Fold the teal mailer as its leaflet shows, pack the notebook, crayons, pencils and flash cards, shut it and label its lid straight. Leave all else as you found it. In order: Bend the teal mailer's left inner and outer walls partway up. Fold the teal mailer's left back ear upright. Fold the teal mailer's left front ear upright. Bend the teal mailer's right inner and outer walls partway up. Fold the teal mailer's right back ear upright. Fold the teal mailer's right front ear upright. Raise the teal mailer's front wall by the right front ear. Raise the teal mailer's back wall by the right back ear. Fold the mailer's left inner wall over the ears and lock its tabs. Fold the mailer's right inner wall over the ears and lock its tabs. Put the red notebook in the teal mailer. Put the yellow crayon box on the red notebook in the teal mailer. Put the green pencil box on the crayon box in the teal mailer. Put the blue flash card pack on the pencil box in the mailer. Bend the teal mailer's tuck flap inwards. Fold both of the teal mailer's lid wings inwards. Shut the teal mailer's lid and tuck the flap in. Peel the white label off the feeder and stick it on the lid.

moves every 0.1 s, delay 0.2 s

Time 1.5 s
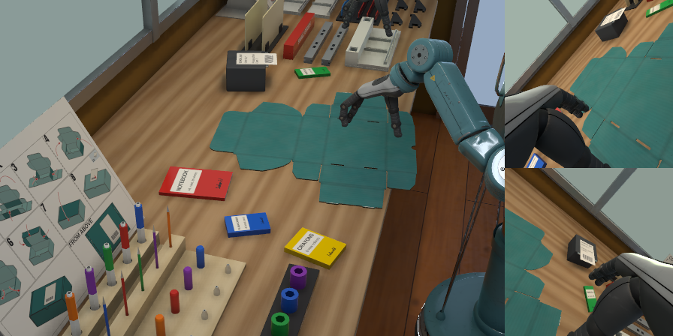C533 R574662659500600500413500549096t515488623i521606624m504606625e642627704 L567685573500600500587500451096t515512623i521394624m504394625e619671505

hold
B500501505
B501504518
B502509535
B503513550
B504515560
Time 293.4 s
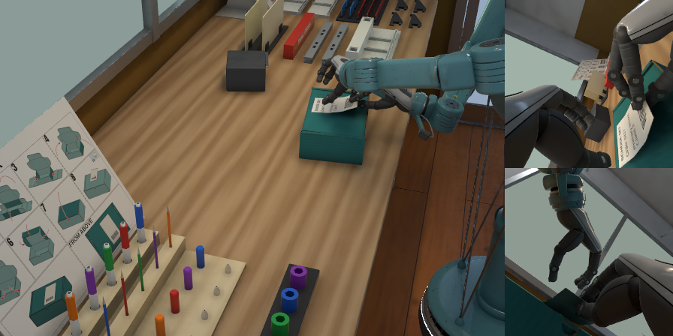C533 R565694620411540520463409517000t516540624i521550625m505552624e651691671 L546686620458582538501542409047t515484625i522423626m504422625e613630533

L501513520
L501514510
L500513503500500501500
L500512501
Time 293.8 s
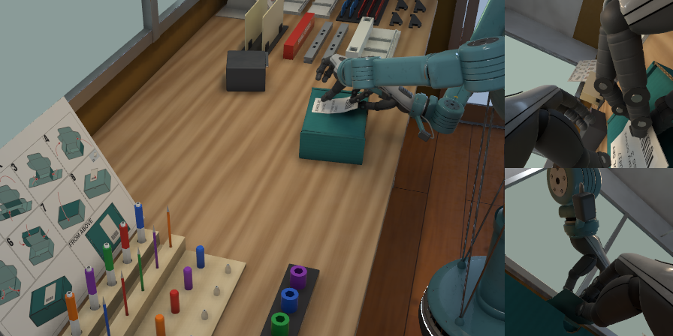C533 R565694620411540520463409517000t516540624i521550625m505552624e652691671 L546690631458582538501542409047t515484625i522423626m504422625e611634543

L500509500
L500508500
R500500500 Lt503503501
L500506500t504504501
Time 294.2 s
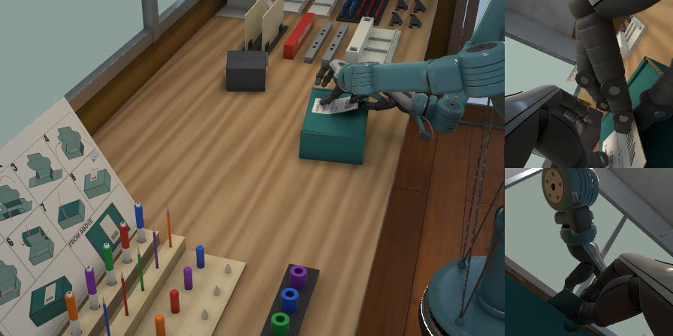C533 R565694620411540520463409517000t516540624i521550625m505552624e652691671 L546694631457582538501542409044t513481624i522423626m504422625e611637544

Lt504506501
Rt501507498i500499499m500498499 Lt505507501
Rt500502499i500499500m500499500 Lt506508501
Rt500499500i500501500m500501500
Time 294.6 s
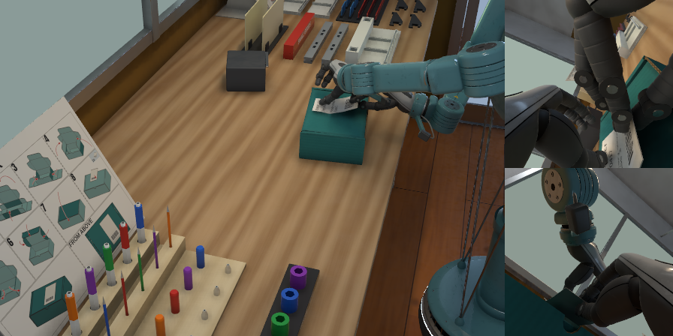C533 R565694620411540520463409517000t516540624i521550625m505552624e652691671 L546694631457582538501542409043t512480624i522423626m504422625e611637544

Rt500499500i500502501 Lt507509501
Rt500498500m500503500
Rt500498500i500504501m500503500 Lt507510500
Rt500494500i500508501m500506501 Lt508511500
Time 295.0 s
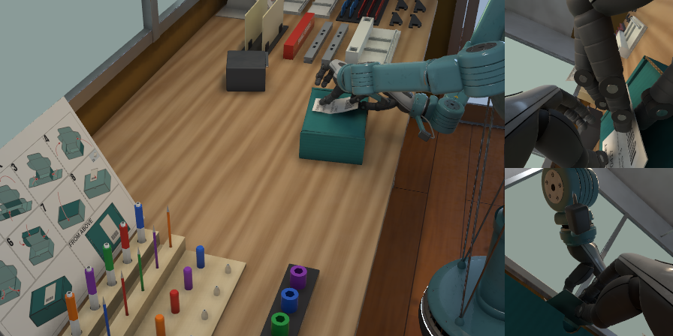C533 R565694620411540520463409517000t515538625i521550626m505553624e652691671 L546694631457582538500542409043t513481624i522423626m504422625e611637544

Rt500493500i500512501m500506501 Lt508511500
Rt500493499i500511500 Lt508511501
Rt500495499i500509499 Lt508511501
Ri500503499 Lt509512501
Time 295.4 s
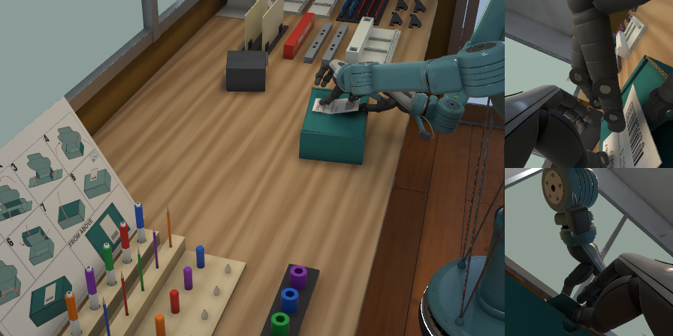C533 R565694620411540520463409517012t515531625i521557627m505559625e652691671 L546694631457582538500542409044t513482623i522423626m504422625e611637545

hold
Lt509512501
Rt500498501i500499500 Lt510513501
R500499500m500501500
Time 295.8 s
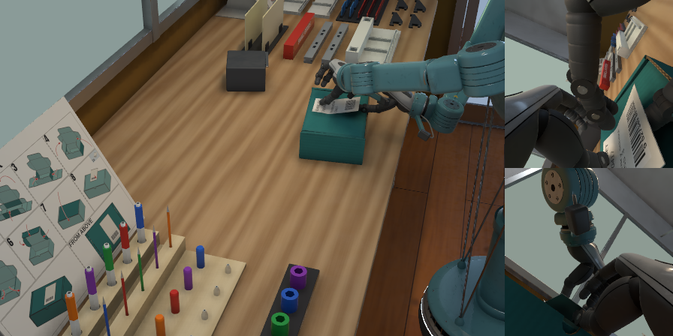C533 R565694620411540520463409517016t515530623i521562626m505561625e651691671 L546693631457582538500542409045t514482624i522423626m504422625e611637545

R500498500
R499497500t500499501 Lt510513501
R498496500
R498496500t500501500 Lt510514501
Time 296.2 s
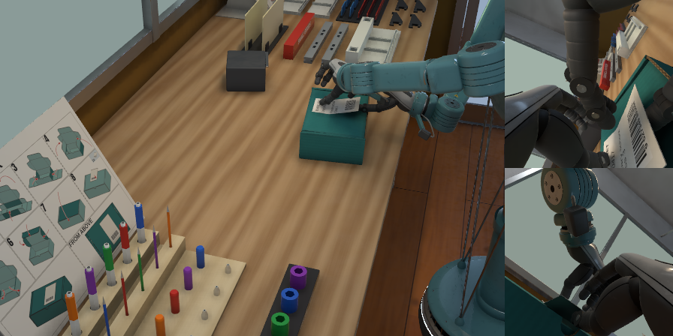C533 R565693620411540520463409517018t515528624i521562626m505561625e652691671 L546693631457582538500542409045t514483624i522423626m504422625e611637545

Lt511514501
R499499500t500502500
Rt500502500 Lt511514500
hold
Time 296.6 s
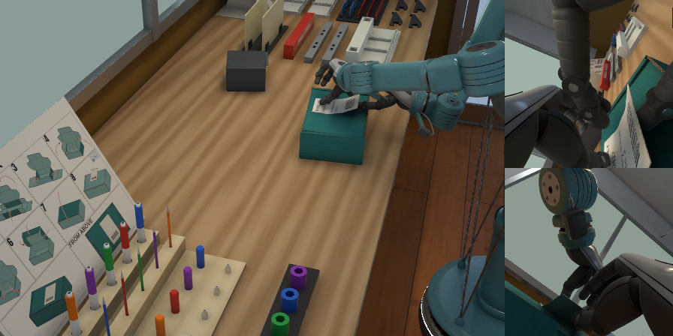C533 R564692620411540520463409517018t515529625i521561626m505562625e651691671 L546693631456582538500542409046t515483625i522423626m504422625e611637545

hold
Rt500501500 Lt510514500
R499501500
hold
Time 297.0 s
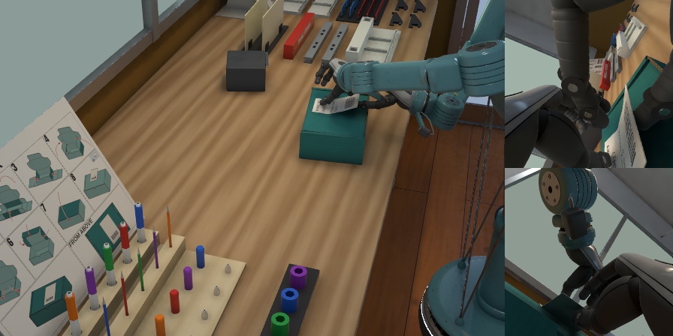C533 R564692620411540520463409517016t515531625i521561626m505562625e651691671 L546693631457582538500542409047t515484625i522423626m504422625e611637545

hold
hold
R502500499
R505500498
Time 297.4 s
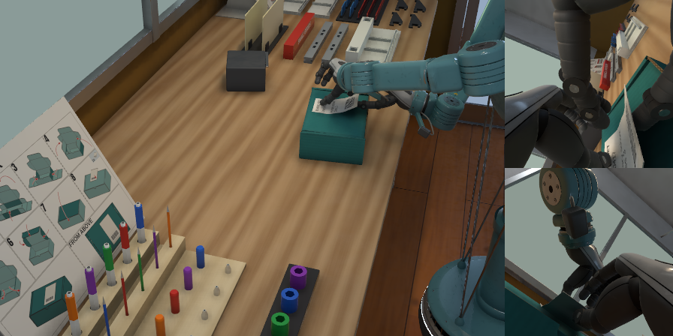C533 R564692620411540520463409517015t515531625i521561626m505562625e651691671 L546693631457582538500542409047t515484625i522423626m504422625e611637545

R511499497
R518498496t499501499
R521498494
R516499496t500501500 Lt507513500
